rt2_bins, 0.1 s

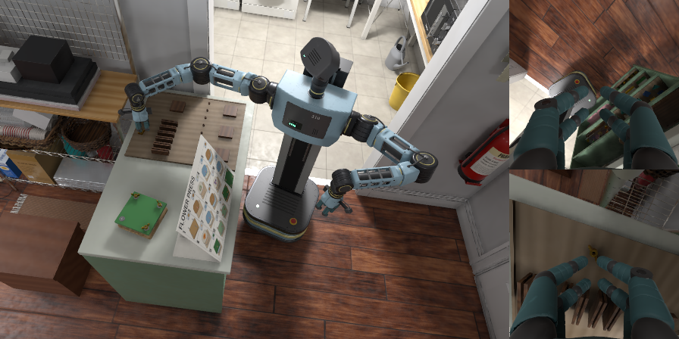R 314 -710 873, 0 0 -100, -82 -58 0, 11, tips 19 -16 130, 19 11 129, -19 13 129, -19 -13 129. L 386 214 938, -1 0 -100, 87 -50 -1, 15, tips 18 15 131, 19 -16 131, -19 -15 131, -19 16 131. Base. Camera 1131 88 2142, -54 -15 -83, -39 92 9

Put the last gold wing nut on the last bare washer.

0 129 126 130 128 128 150 207 128 128 128 128 128 128 128 128 128 128 128 128 128 128 128 128 128 128 221 128 128 128 128 128 128 128 128 128 128 128 128 128 128 128
